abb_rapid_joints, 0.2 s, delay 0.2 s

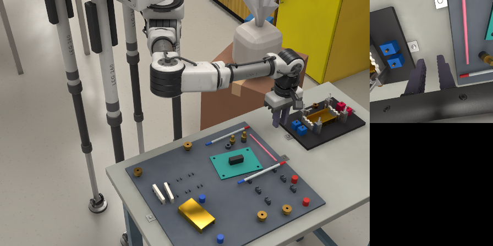R joints 46 100 -92 116 98 -84 84, 670 94 64, 0 0 -100, -25 -97 0, 20. Torso joints 666. Base. Camera 1258 -885 1038, -54 52 -66, 70 72 0
MoveAbsJ [46.0,99.9,-91.6,116.3,98.1,-83.9,84.4], vmax, fine, tool0;
g_MoveTo 20.3;
Set_torso [665.7];
Set_base [0.0,0.0,0.0];

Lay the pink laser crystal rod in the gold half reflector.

MoveAbsJ [57.2,98.3,-93.6,123.1,95.0,-82.6,79.8], vmax, fine, tool0;
Set_base [-0.1,0.0,0.0];
